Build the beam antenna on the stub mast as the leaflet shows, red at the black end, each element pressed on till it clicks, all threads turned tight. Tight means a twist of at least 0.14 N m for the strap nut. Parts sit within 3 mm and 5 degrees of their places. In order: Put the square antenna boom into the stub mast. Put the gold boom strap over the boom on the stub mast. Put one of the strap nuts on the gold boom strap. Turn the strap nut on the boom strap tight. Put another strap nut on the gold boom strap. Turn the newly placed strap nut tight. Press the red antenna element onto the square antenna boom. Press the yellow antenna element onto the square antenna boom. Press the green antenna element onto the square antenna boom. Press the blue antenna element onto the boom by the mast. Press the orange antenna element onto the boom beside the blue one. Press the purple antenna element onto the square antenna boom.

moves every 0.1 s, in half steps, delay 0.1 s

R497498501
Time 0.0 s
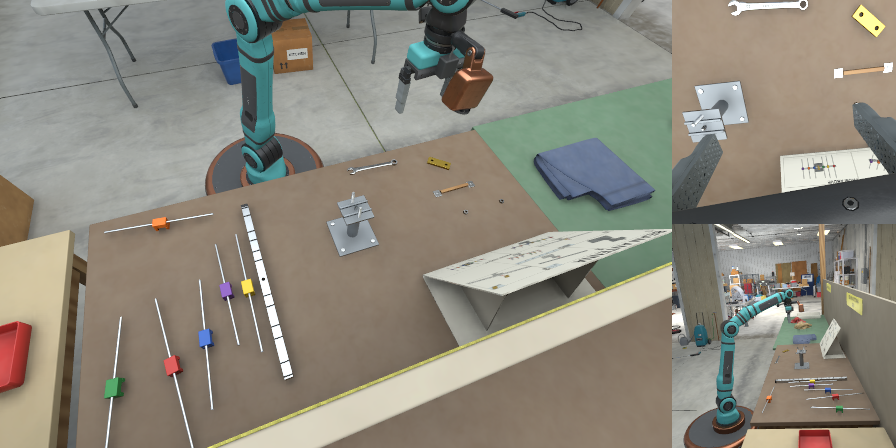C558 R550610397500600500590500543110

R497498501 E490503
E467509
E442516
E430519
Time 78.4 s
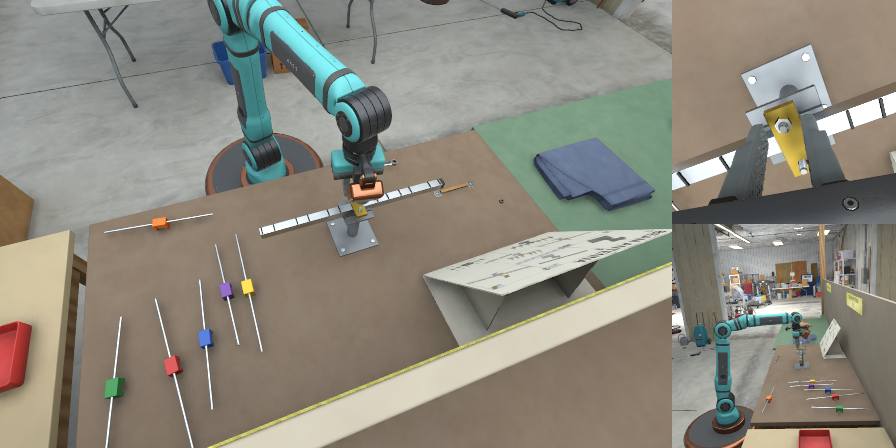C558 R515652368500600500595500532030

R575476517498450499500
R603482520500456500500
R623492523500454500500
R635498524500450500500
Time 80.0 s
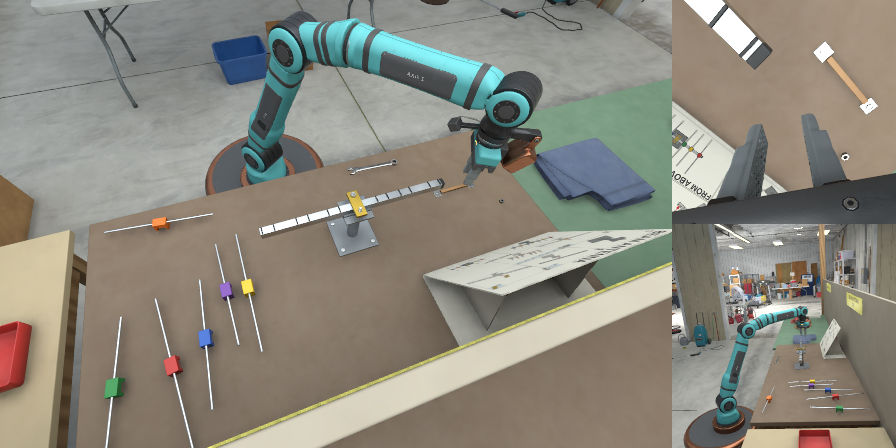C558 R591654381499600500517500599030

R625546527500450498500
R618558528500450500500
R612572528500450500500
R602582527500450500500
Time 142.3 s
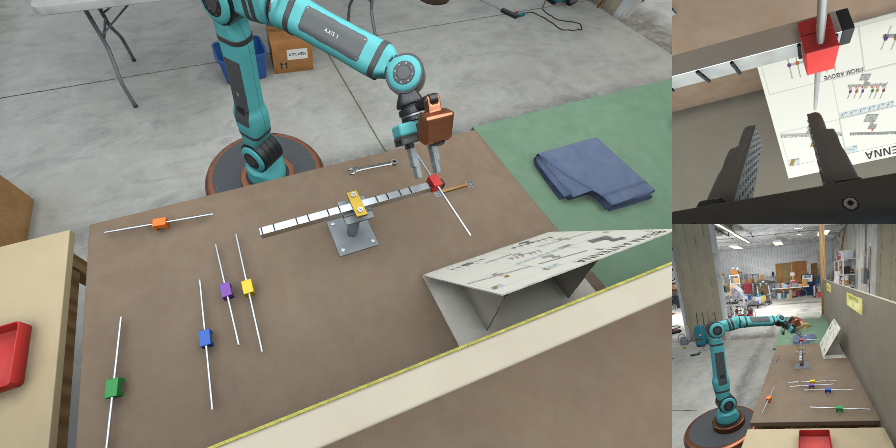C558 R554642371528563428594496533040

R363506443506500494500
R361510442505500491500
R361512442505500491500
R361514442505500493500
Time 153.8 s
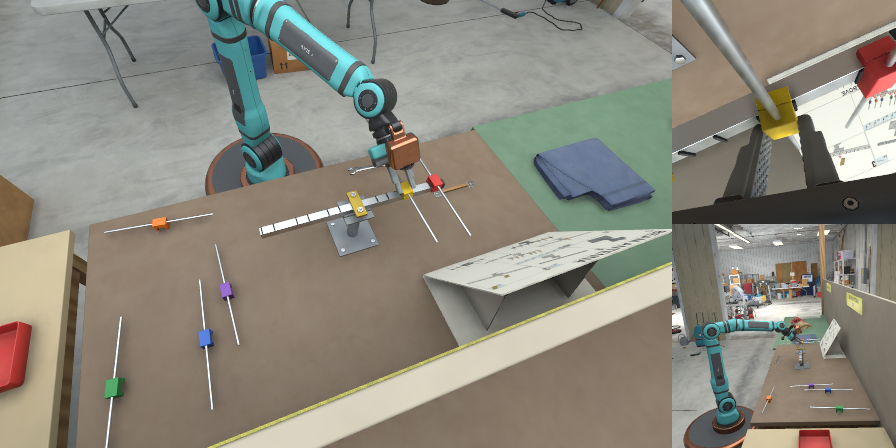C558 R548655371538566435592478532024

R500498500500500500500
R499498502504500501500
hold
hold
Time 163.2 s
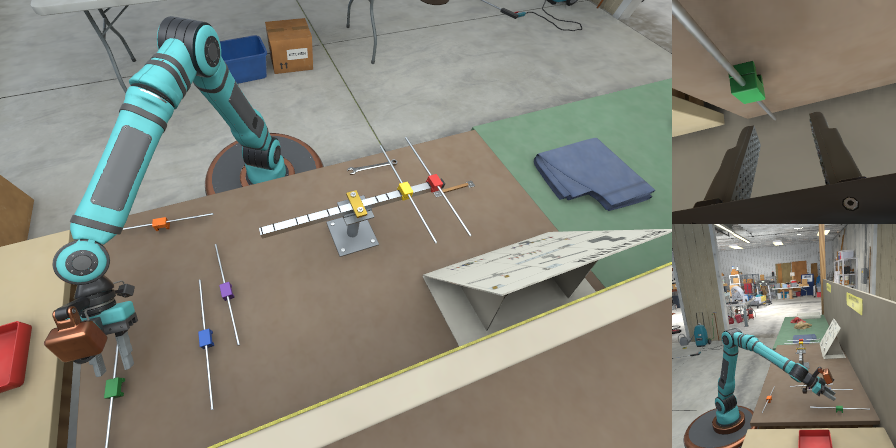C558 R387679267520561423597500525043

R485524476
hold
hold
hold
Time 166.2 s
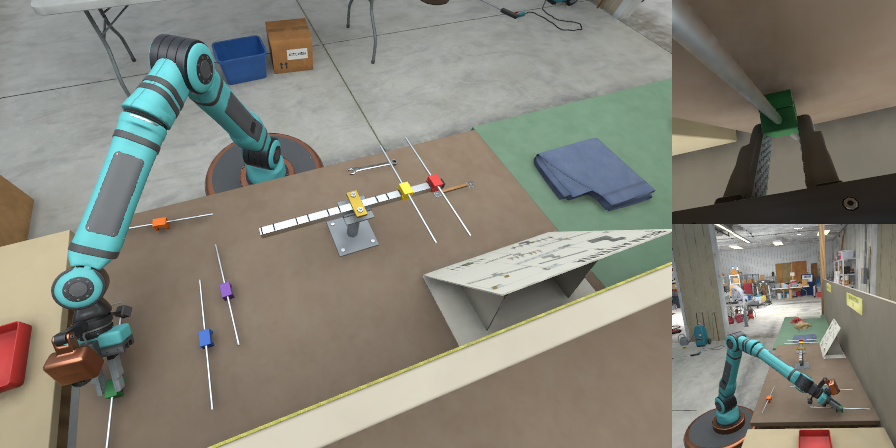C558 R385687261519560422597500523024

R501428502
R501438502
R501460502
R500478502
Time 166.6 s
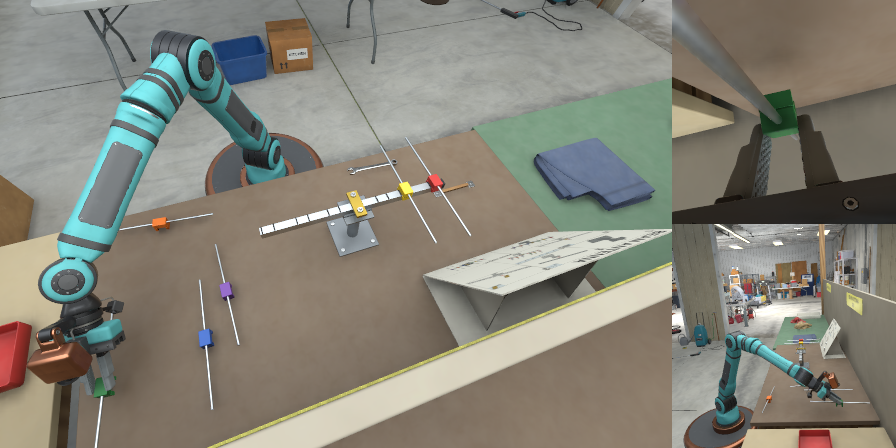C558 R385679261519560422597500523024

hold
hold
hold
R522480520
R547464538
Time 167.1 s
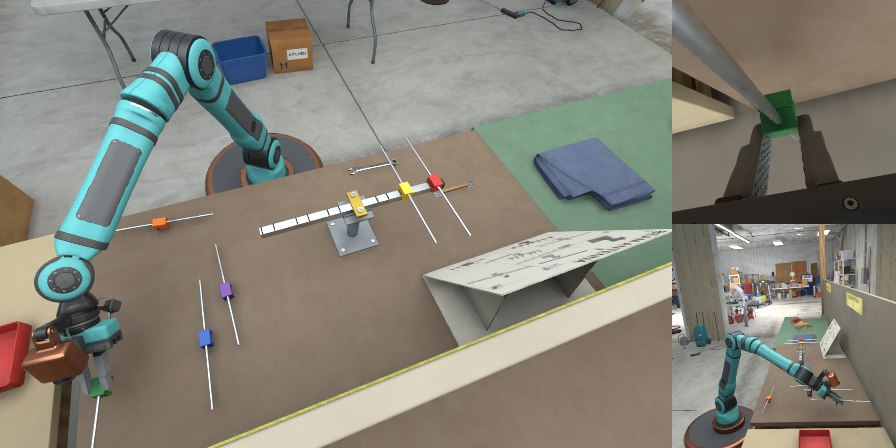C558 R385677261519560422597500523024

R578450560
R597448576500498500500
R611450586
R617452589
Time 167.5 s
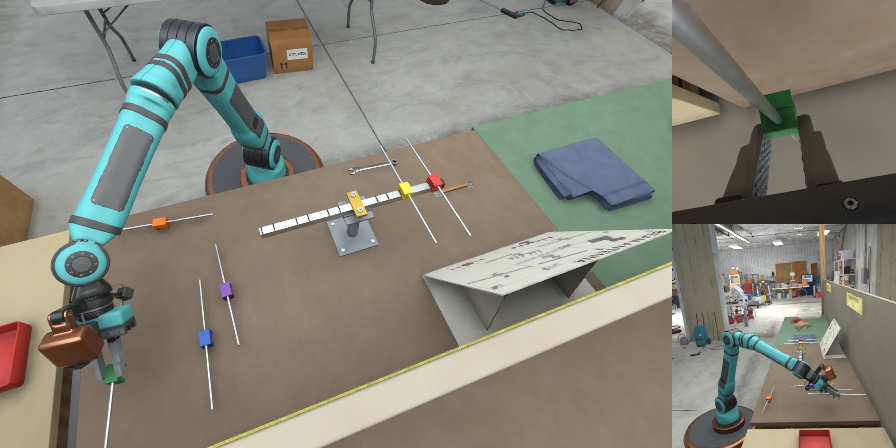C558 R396671270519560422597500523024

R620454592500498500500
R620456593500496500500
R620456593
R619456593
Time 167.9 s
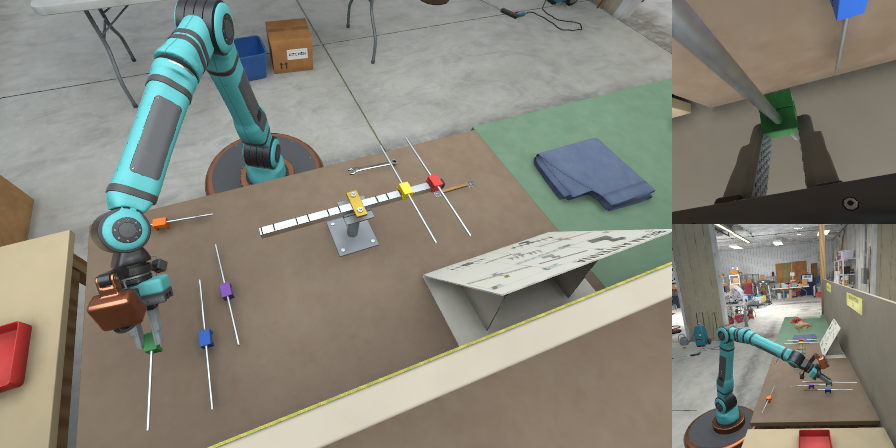C558 R415664284520560422597500524024

R619456594500498500500
R621456593500496500500
R621458593
R620458593
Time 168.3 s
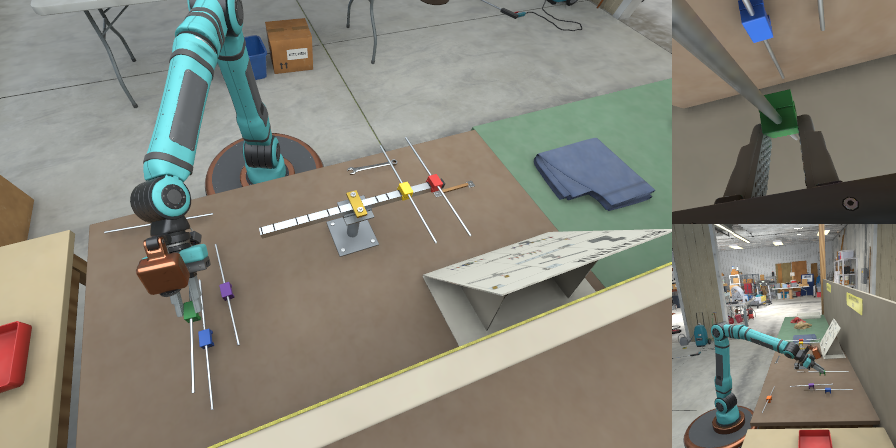C558 R433658298520560423597500526024

R620456594
R620456594500496500500
R620456592
R620456593
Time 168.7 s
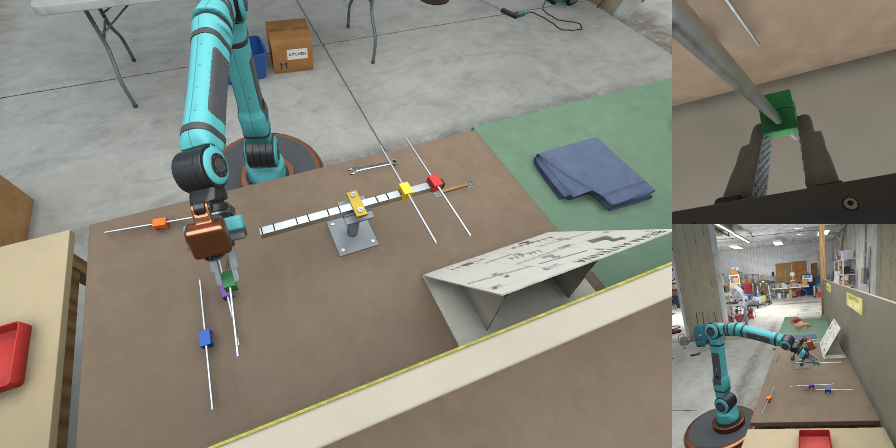C558 R452652312521560423596501527024

R620458592
R620456592501496498500
R619456592
R619456592
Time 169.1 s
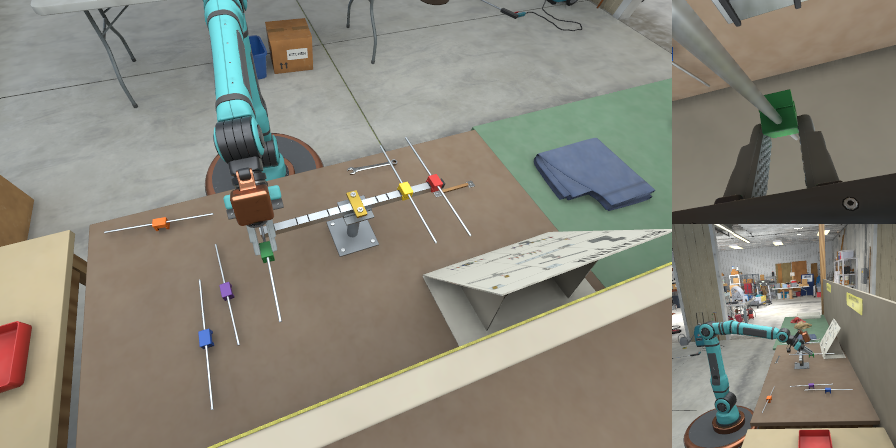C558 R471645326522560423596501528024

R621458594500496500500
R620460594
R623464593
R623472592501496498500
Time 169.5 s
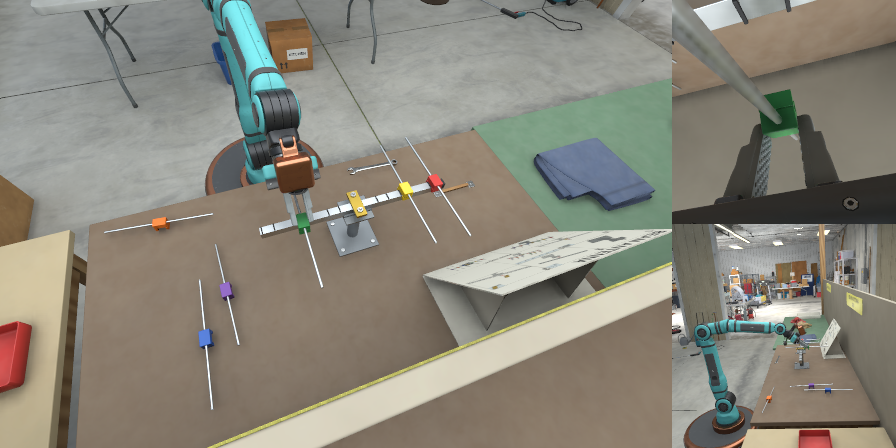C558 R490639341523560423596501529024

R626484589
R626498585
R628518580500496500500
R626536573
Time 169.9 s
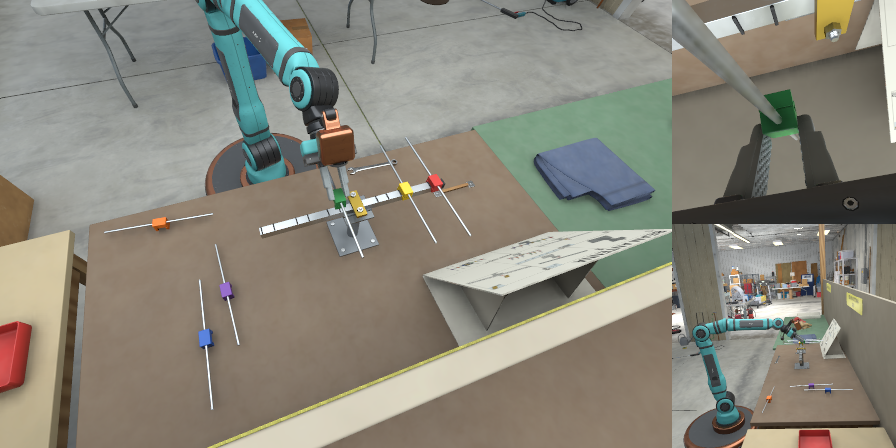C558 R510637354524560424595500530024

R615552562
R602562550
R579560536
R557548525
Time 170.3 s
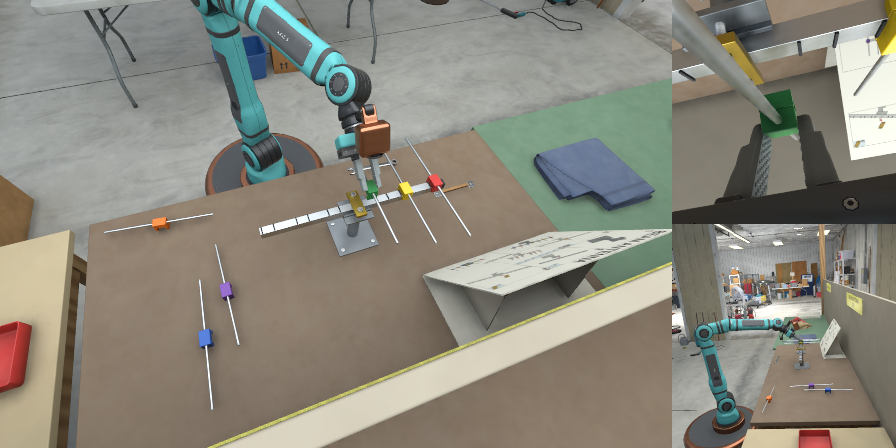C558 R527645363525560424595501531024

R535530516
R516516508
hold
R499500502
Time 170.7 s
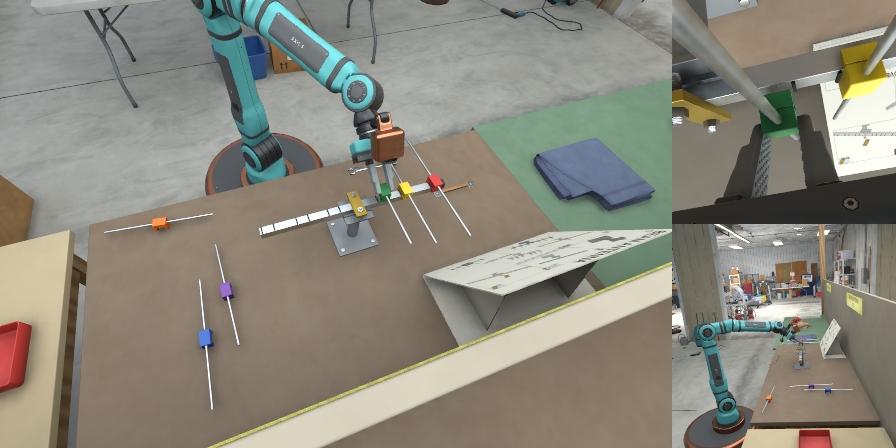C558 R533650366525560424595501532024

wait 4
R496498501
hold
hold
R496496501
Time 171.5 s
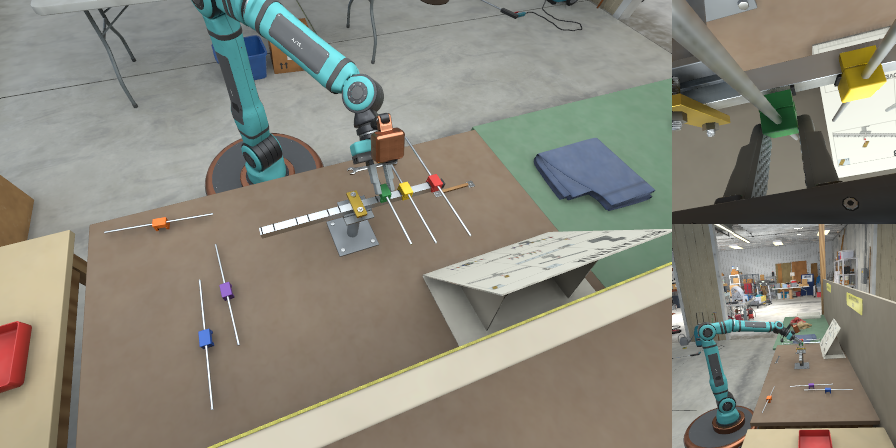C558 R533651366525560424595501532024

hold
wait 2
R499498502
R499502502
R499506502
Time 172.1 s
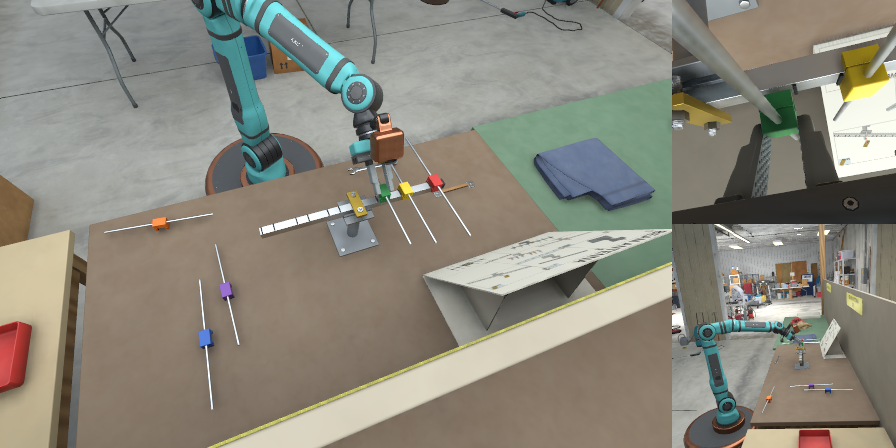C558 R533651366525560424595501532024

R499510502
R499510502
R497512501
R497512501
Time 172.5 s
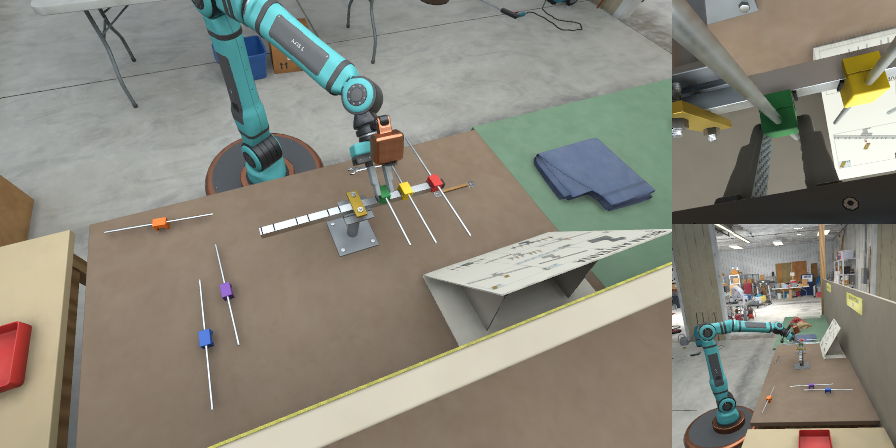C558 R533652366525560424595500532024

R497512501
R497512501
R497510501
R498510499
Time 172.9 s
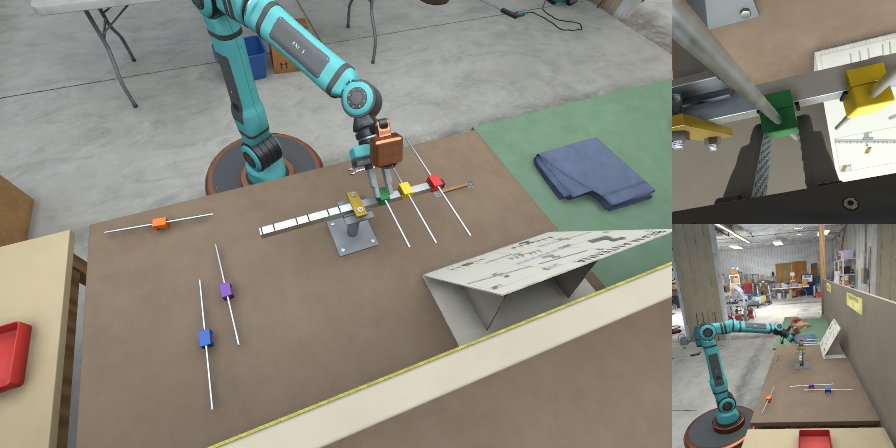C558 R533655366525560424595501532024

R498510499
R501514498
R501516498
R501520498502500501500
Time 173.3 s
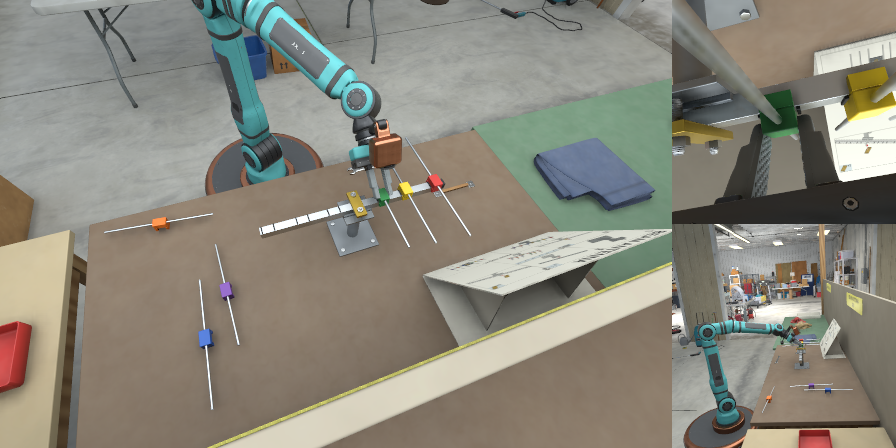C558 R533655366526559423595500532024

R501524496
R498498499500500500500
R498498499502500501500
hold
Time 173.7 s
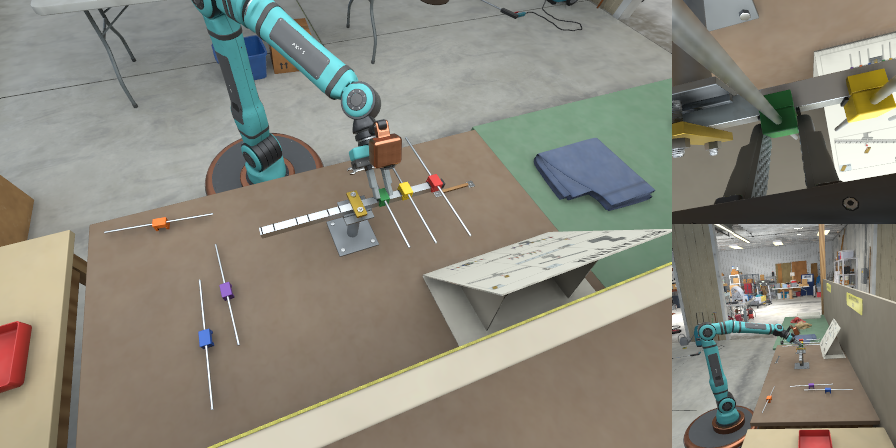C558 R533655366526559424595500532024

R497498501500500500500
hold
hold
R497496501502500501500
R497494501
hold
hold
hold
R497496501500500500500
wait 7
R497498501500500500516
hold
hold
hold
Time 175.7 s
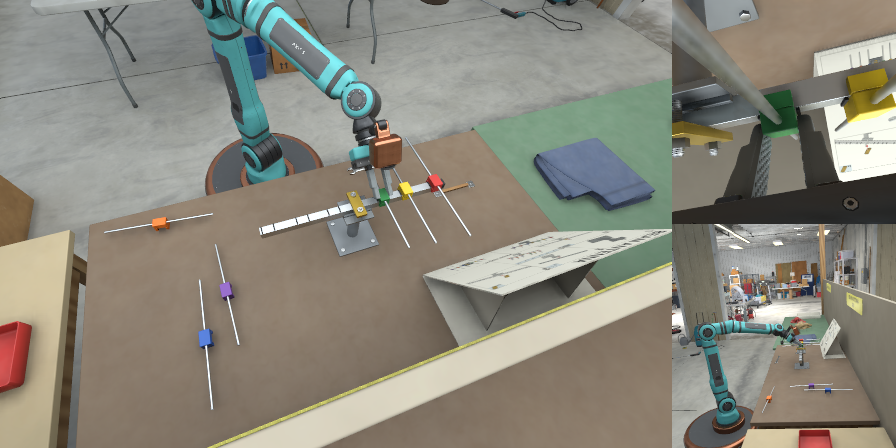C558 R533655366526559424595500532024

hold
R499486502
R499466502500500500503
R492446499
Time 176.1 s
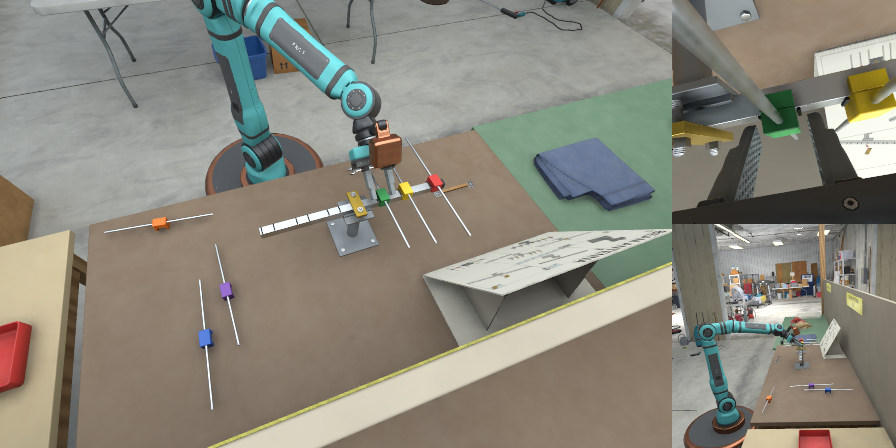C558 R533654366525559424595500532043

R484434492
R460440476
R429456453502500501500
R403478436
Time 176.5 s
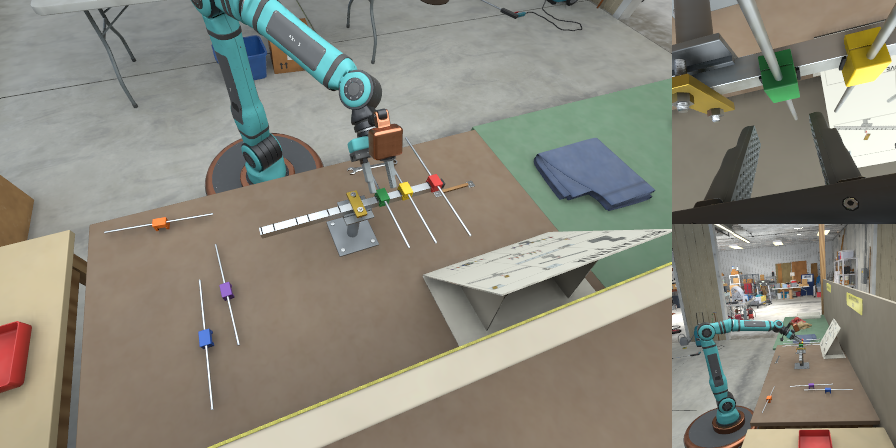C558 R530646364525560424595500532043

R388496424
R381512422500502500500
R379522421
R379526421
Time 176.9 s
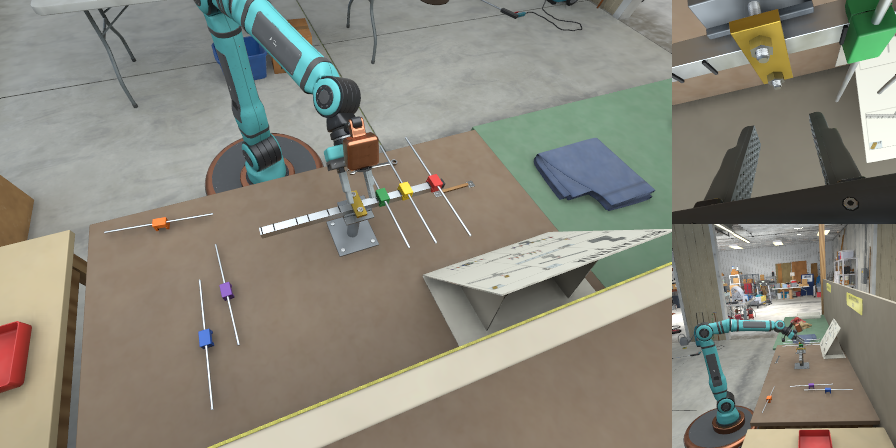C558 R513645352525561425595500532043

R379530421500502500500
R381532422
R381532420
R381532420
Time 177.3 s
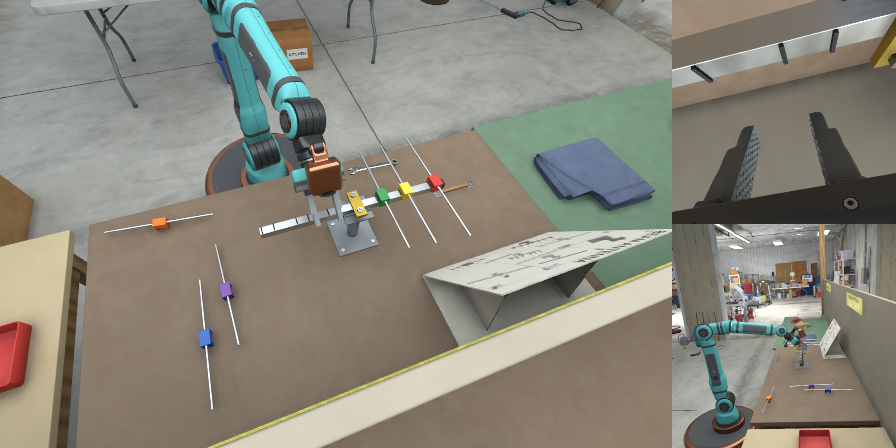C558 R495650339525561425595500532043

R381532420499502502500
R379532420
R380532423
R381532421502502501500
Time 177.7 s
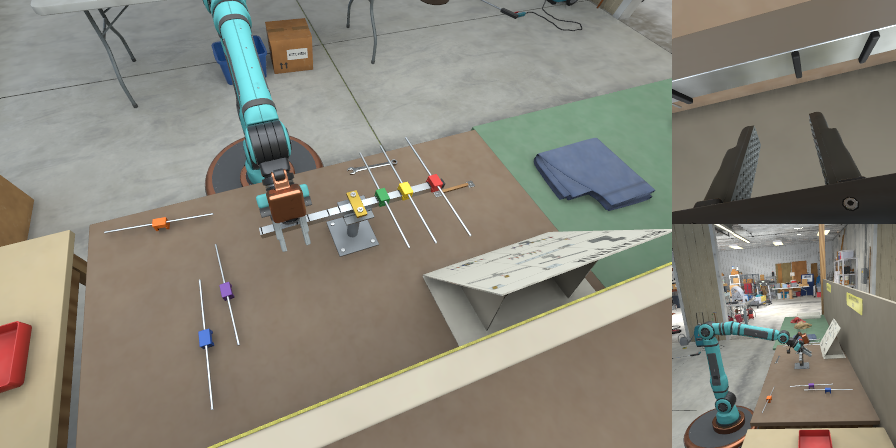C558 R476656327525561425595500531043

R381532421
R381532421
R380532421499502502500
R382534422
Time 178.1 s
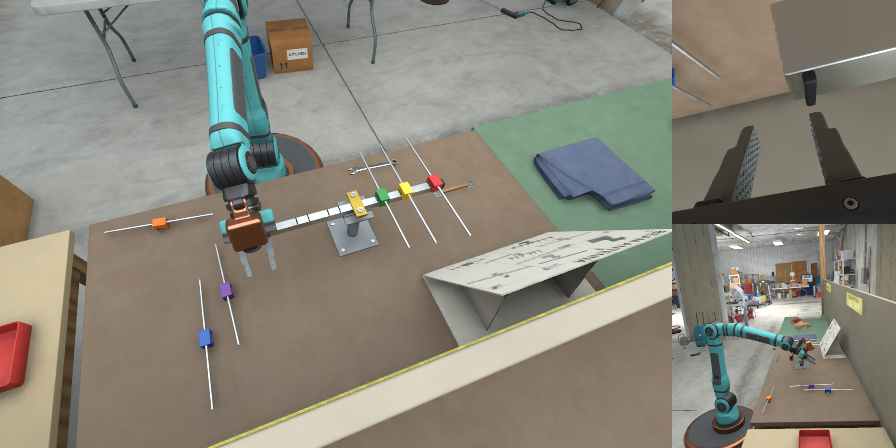C558 R460661315525562425595499531043

R385536421
R387546420500502500500
R391554421
R406560426500502500500
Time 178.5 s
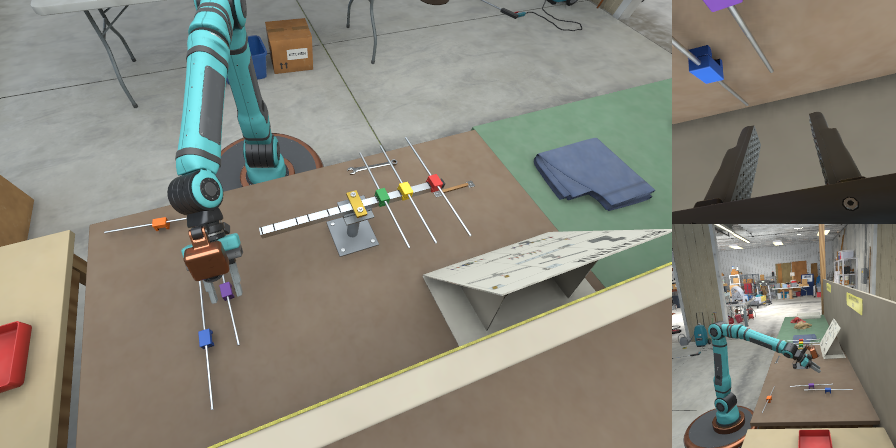C558 R440668301524562425595500530043

R424566436
R450566451499502502500
R473560466
R489542480
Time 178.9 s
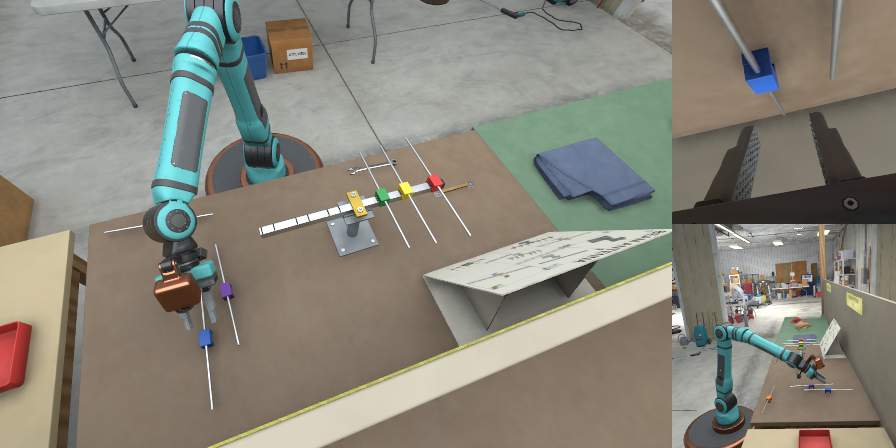C558 R428678291524562425595500530043

R497524491
hold
hold
hold
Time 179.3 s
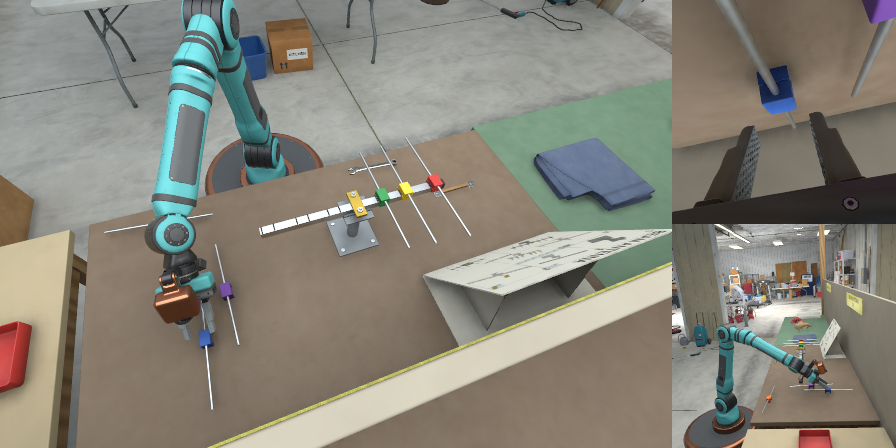C558 R427683289523562425596500529043

hold
hold
hold
R503496503
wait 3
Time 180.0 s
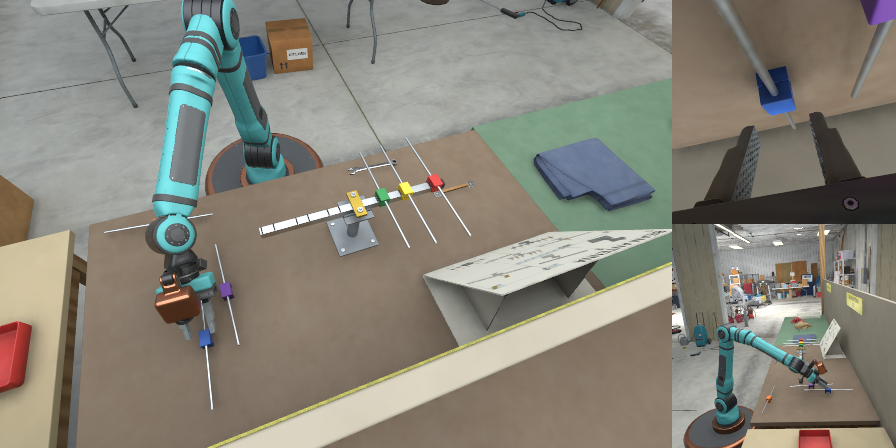C558 R428683289523562425596500529043

R501500502
R502512499
R504524493
R505530491
R505530491
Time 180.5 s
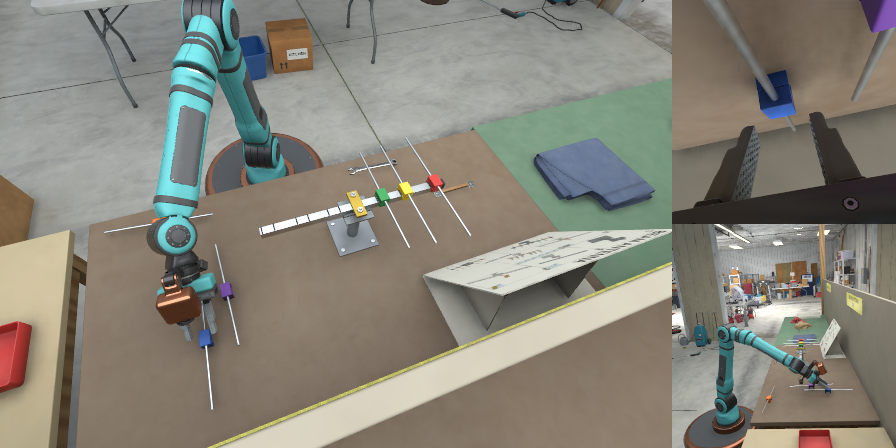C558 R428685288523562425596500529043

hold
R501508498
hold
R499498502500500500460
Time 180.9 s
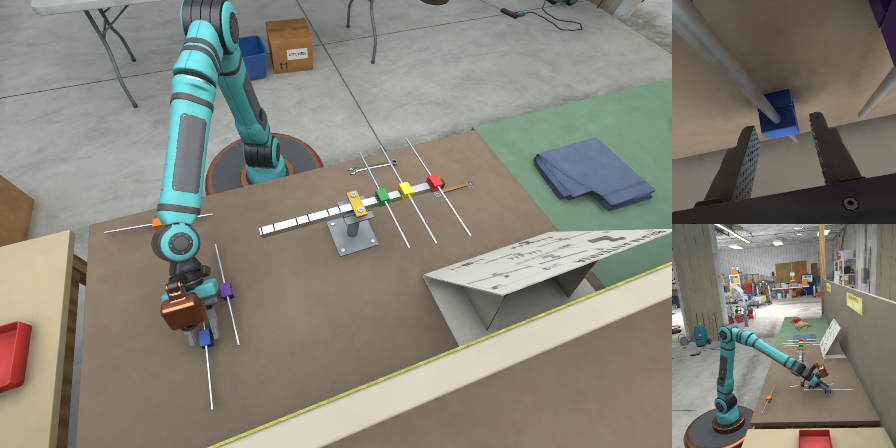C558 R428689287523562425596500529043

R501498502500500500460
R501498502500500500461
hold
R501494502
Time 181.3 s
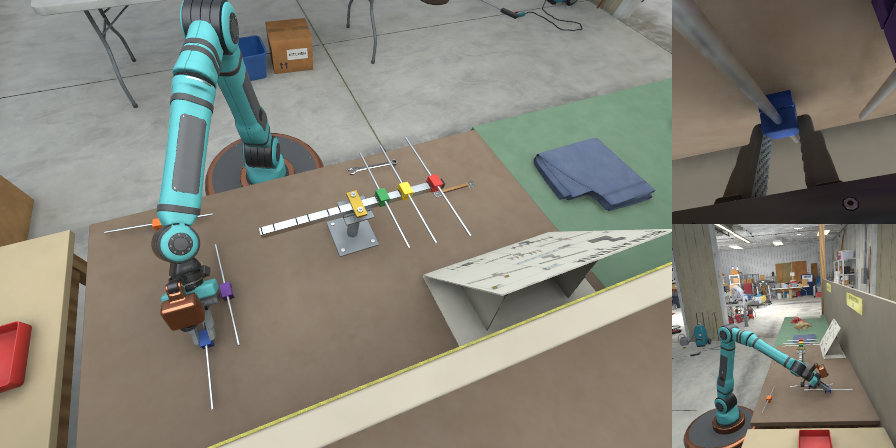C558 R428689287523562425596500529024

R501476502
R501454502
R501434502
R501430502
R499446502
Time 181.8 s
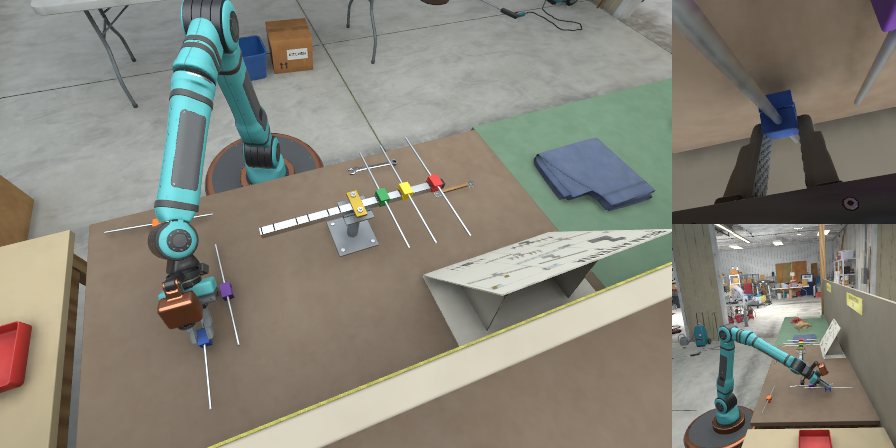C558 R428682287523562425596500529024

hold
hold
R501492502
hold
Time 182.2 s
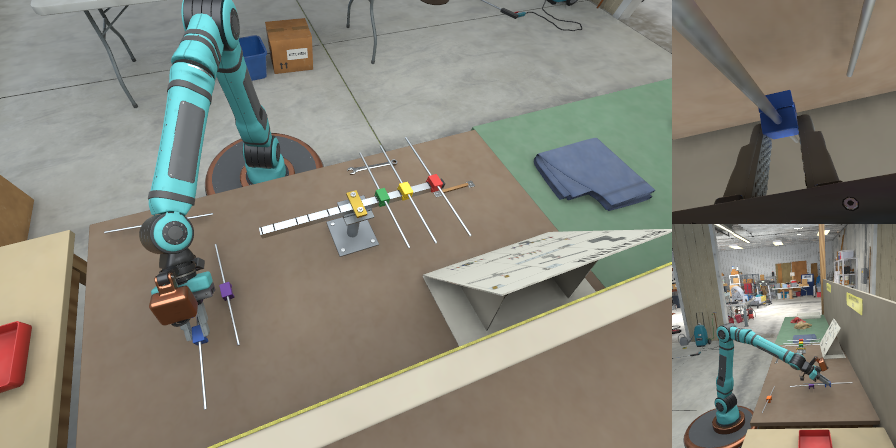C558 R428678287523562425596500529024

hold
R509470511
R520444525
R542422548500498500500
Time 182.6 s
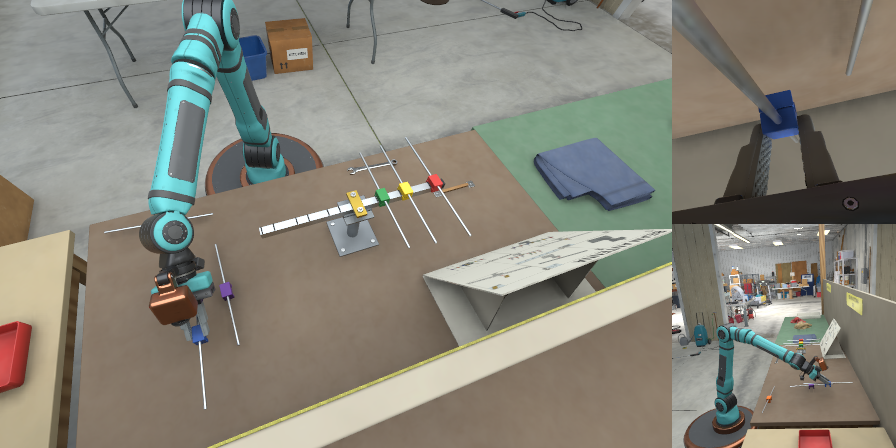C558 R429676287523562425596500529024

R562416571
R578422589
R585428598
R589434603
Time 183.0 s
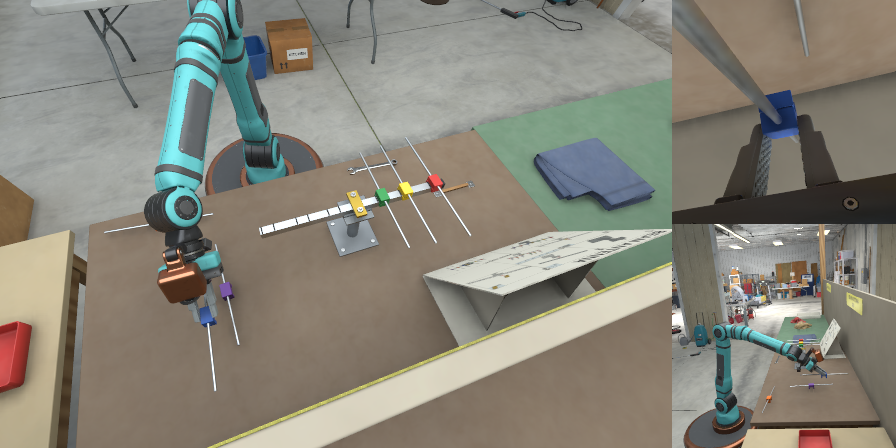C558 R438664298523562425595500530024

R591438606500498500500
R593442606
R592442606
R594446607
